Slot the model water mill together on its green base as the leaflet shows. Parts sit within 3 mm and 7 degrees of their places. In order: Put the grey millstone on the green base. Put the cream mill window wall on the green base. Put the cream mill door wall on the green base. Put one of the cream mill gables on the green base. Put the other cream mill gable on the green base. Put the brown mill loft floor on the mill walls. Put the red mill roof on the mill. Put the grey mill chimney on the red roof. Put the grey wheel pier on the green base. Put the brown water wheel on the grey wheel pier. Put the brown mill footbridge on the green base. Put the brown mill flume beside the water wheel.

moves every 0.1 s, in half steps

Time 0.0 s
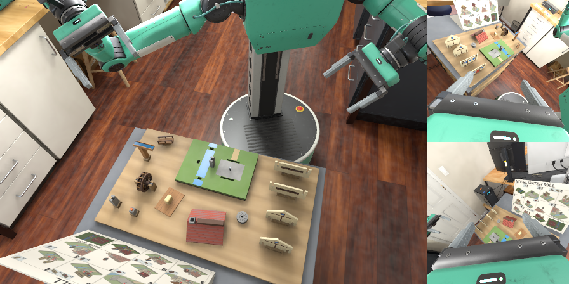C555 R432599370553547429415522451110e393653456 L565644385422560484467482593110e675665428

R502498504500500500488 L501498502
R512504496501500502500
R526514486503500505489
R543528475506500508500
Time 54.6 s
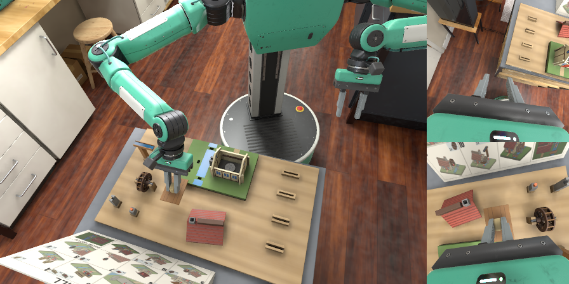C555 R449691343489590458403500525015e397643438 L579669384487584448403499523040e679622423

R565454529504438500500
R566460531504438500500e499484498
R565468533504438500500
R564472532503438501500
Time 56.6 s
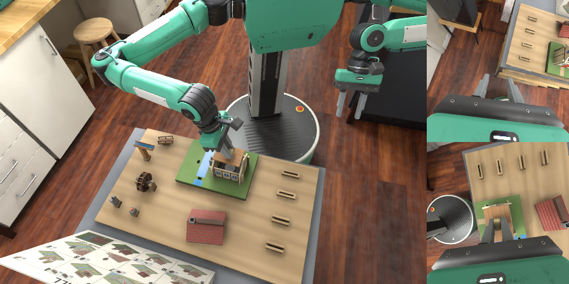C555 R492681364533593487466499406015e403643429 L579669384487584448403499523040e679622422

R501508502
R503506501
R504504500
R504506503
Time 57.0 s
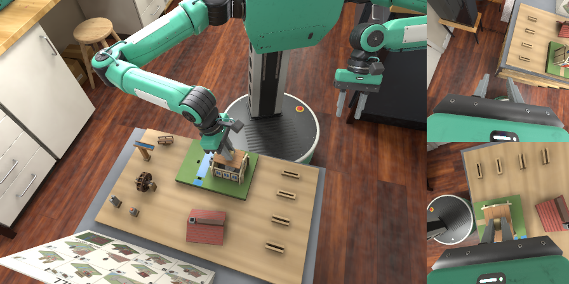C555 R493683364533593487466499406015e403643428 L579669384487584448403499523040e679622422

R502508504
R501508502501500497500
R501508502502500495500
R499508503505500493500
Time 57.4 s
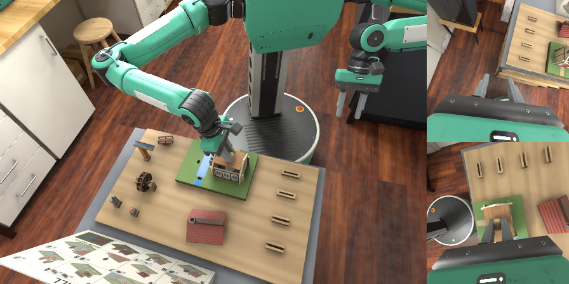C555 R493685364536593489466502406015e403644429 L579669384487584448403499523040e679622422

R499508503507500492500
R501508502504500491500
R501508502504500491500
R499506503505500493500
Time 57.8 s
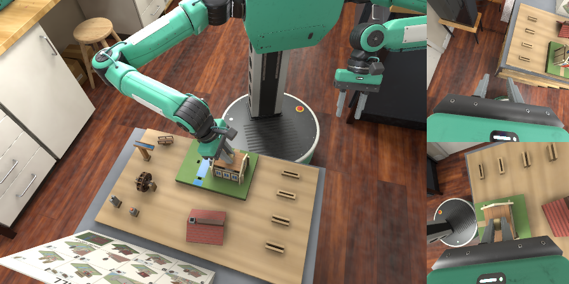C555 R492687364542590493466508406015e402645431 L579669384487584448403499523040e679622422

R501506502505500493500
R501508502504500495500
R501510502
R501508502
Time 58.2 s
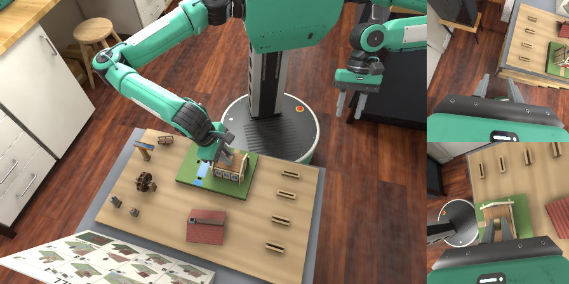C555 R492690364544589495467511406015e402646431 L579669384487584448403499523040e679622422

R500506500
R500506500
R503506501
R501508502498500501500
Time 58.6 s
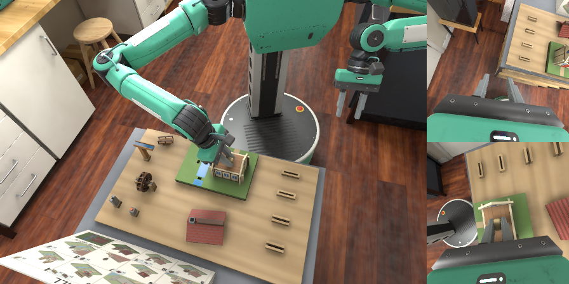C555 R492692363544589495467511406015e402647431 L579669384487584448403499523040e679622422

R501508502492500502500
R502508504487500505500
R502506504487500505500
R500504504488500504500
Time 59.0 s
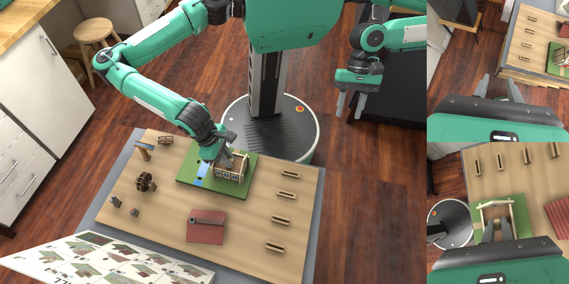C555 R492694364542590487467502406015e401647433 L579669384487584448403499523040e679622422

R500504504492500502500
R501504502
R501502502498500501500
hold
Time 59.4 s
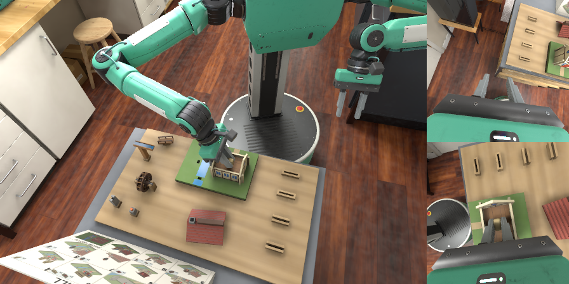C555 R492694364541590485467499406015e400647434 L579669384487584448403499523040e679622422

hold
R501500502500500500510
hold
hold
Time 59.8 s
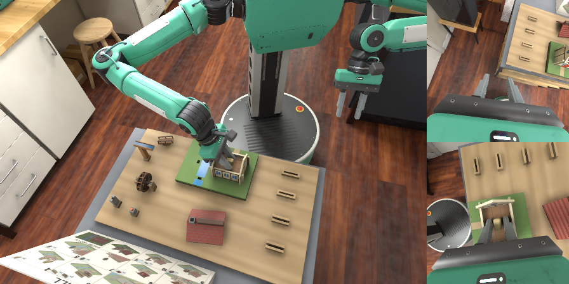C555 R492695364541590485467499406025e400647434 L579669384487584448403499523040e679622422

hold
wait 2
R503482501
R503464501
R498442496
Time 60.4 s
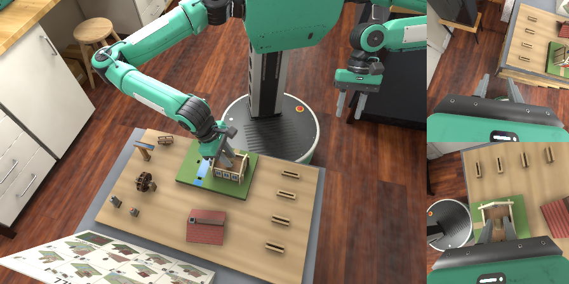C555 R492690364541590485467499406025e400646434 L579669384487584448403499523040e679622422

R492432486500498500500
R482448453500494500500
R469474421500490500503e524498460
R461494405501488502500e528502455
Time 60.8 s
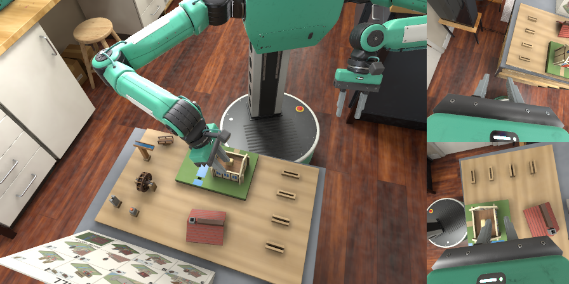C555 R487681351542590487472499404028e403644429 L579669384487584448403499523040e679622423

R461504405500488500500
R462512407498488501500
R462518407498488501500
R464528411498488501500
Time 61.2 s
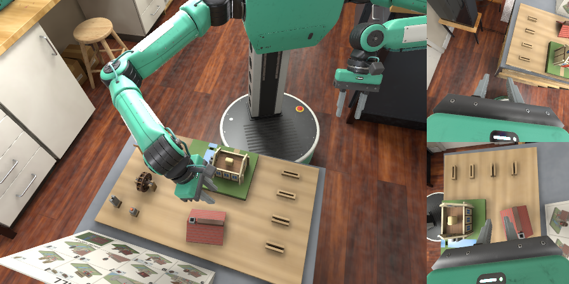C555 R478684329543590492481500402028e411646418 L579669384487584448403499523040e679622422

R468538419498490501504
R478542446498494501500
R488540473
R495524491
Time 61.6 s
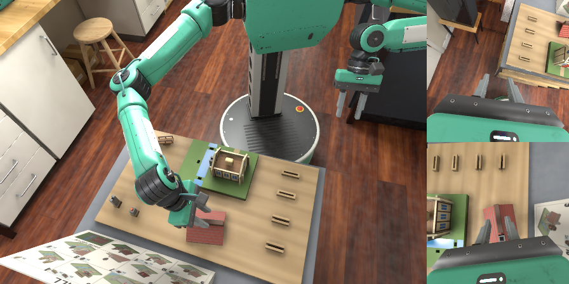C555 R473693319544590493485500401032e419649411 L579669384487584448403499523040e679622422

hold
hold
hold
hold
hold
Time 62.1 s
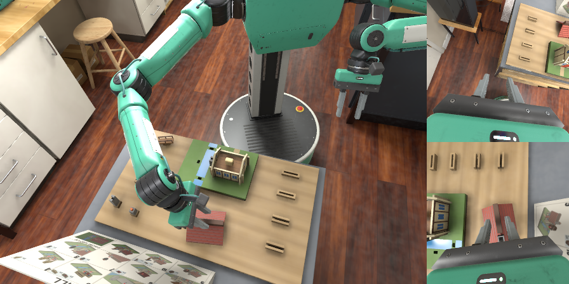C555 R473693319543590493485499401032e419650410 L579669384487584448403499523040e679622423

R500512504500498500500
R500526504
R501528502
R501522502
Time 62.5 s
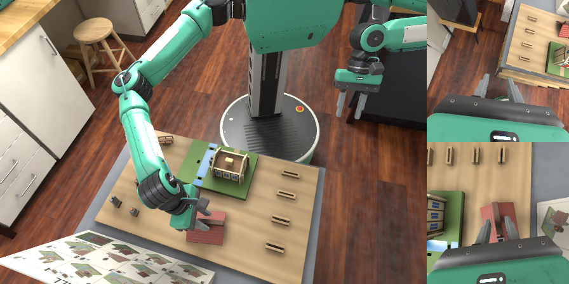C555 R473699319543590493486499401032e420652411 L579669384487584448403499523040e679622423

R501512502
hold
hold
R502496504500500500468
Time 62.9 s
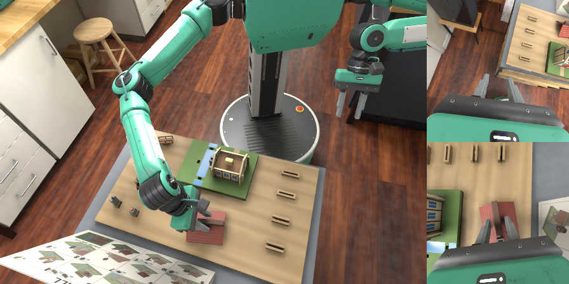C555 R473700319543590493486499401031e420652411 L579669384487584448403499523040e679622422

hold
hold
R501498502
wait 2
R502476504
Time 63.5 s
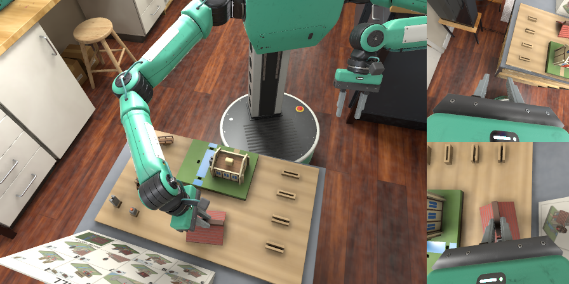C555 R473700319543590493486500401013e420652411 L579669384487584448403499523040e679622422

R504452507
R509430522500504500500
R518420542500506500500
R527422560500506500500
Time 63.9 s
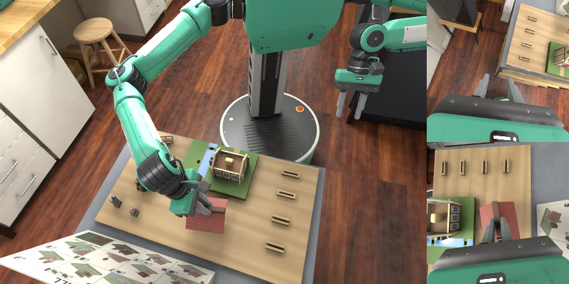C555 R476684325543590492483499401013e416648413 L579669384487584448403499523040e679622422

R532432573500508500500
R535444583500510500500
R537456587502510499500
R541468589502510499500e472484533
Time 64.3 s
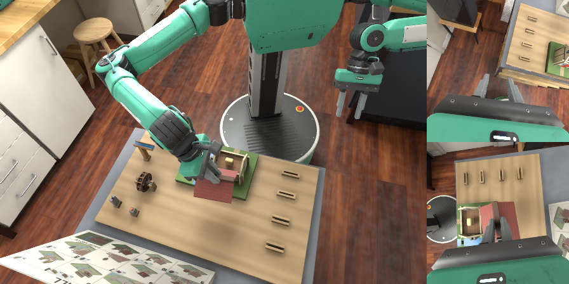C555 R484674343542590488475499403013e408644422 L579669384487584448403499523040e679622422

R543480593502512499500e471484536
R540498592500512500500
R535518583500510500500
R523532556502506499500
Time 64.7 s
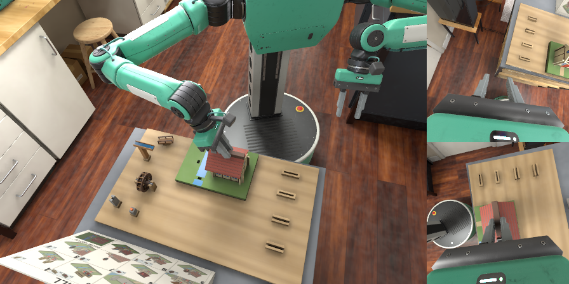C555 R492675362541590485467499406013e402641430 L579669384487584448403499523040e679622423

R512538527
R506526511
hold
hold
hold
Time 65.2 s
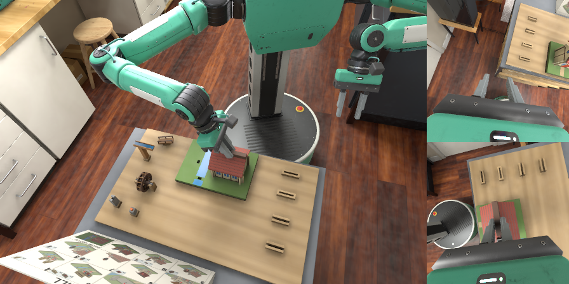C555 R493680364541590485467500406013e401643432 L579669384487584448403499523040e679622423

R501500502
R500506500499502498500
R500508500
R499506503
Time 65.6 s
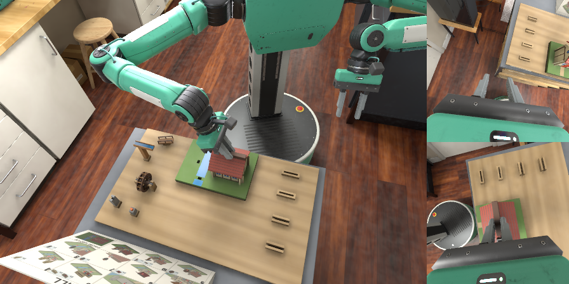C555 R493681363542590485466500406013e400643432 L579669384487584448403499523040e679622422

R501506502
R501506502
R501506502
R501506502
